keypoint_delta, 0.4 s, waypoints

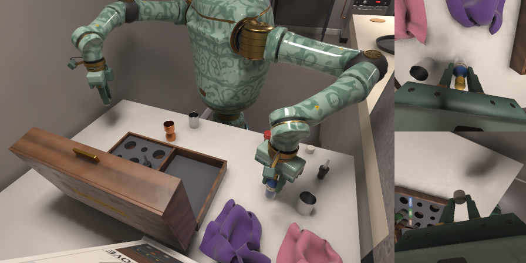R -360 428 723, -1 100 0, -11 -1 99, 27. L 185 523 385, -1 100 0, -67 0 74, 31. Base. Camera 584, -3 64 77, 100 5 0

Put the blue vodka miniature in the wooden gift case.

R500500500500500505501500496 L488436506502500496495500504 B500500500
